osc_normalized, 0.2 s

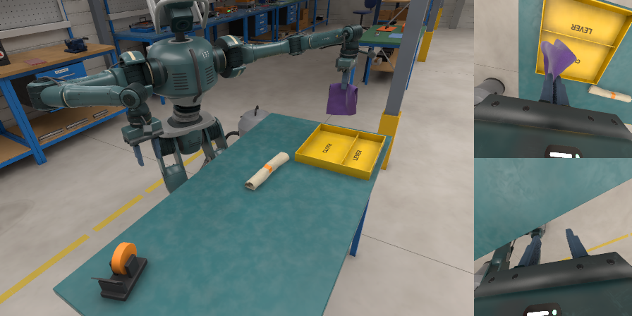R 381 -302 203, 1 -1 -100, 18 -98 1, 50. L 426 547 265, 0 1 -100, 41 -91 -1, 4. Base. Camera 1223 -474 693, -73 43 -53, 54 84 -5

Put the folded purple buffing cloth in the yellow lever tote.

[0.000, 0.000, 0.000, 0.000, 0.000, 0.000, 0.09, 0.000, 0.000, 0.000, 0.000, 0.000, 0.000, 0.92, 0.000, 0.000, 0.000]
